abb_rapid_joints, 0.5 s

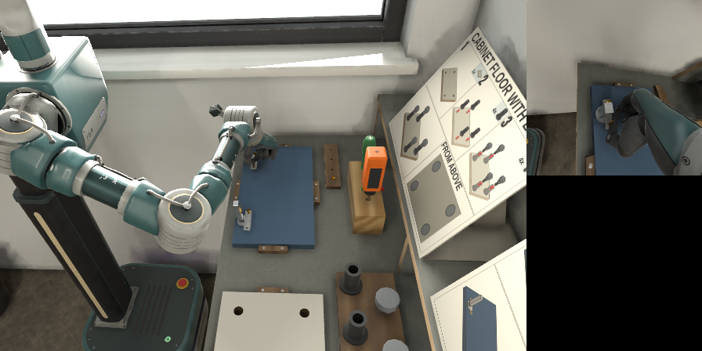R joints 68 15 -85 97 62 -65 26, 449 150 33, -18 -10 -98, 52 83 -18, 0, tips 18 35 106, 19 54 108, 7 44 66, -10 41 59, -22 41 54. Torso joints 690. Base. Camera 608 -721 851, -11 70 -70, 99 10 -6
MoveAbsJ [67.5,15.5,-85.3,97.2,61.8,-65.0,26.1], vmax, fine, tool0;
g_MoveTo 0.0;
Set_thumb [18.0,35.5,106.4];
Set_index [18.8,54.3,108.2];
Set_middle [6.7,43.6,66.0];
Set_ring [-9.8,41.3,59.4];
Set_little [-21.7,40.6,53.8];
Set_torso [689.5];
Set_base [0.0,0.0,0.0];

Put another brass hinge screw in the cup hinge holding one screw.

MoveAbsJ [67.3,15.5,-85.5,96.9,61.7,-64.7,25.8], vmax, fine, tool0;
Set_thumb [18.5,39.3,104.5];
Set_index [19.3,51.1,106.6];
Set_middle [6.7,43.7,66.0];
Set_ring [-10.0,40.8,59.7];
Set_little [-20.9,40.3,54.1];
